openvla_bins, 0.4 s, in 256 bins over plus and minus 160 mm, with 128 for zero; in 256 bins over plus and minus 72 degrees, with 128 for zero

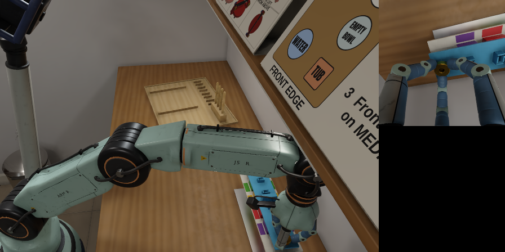R 222 258 684, 0 79 61, 59 -50 64, 21, tips 0 -18 146, 16 9 146, -16 10 145. Base. Camera 756, 0 -79 -62

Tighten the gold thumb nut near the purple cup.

128 128 128 128 193 180 12 128 128 128 128 128 128 128 128 128 128 128 128
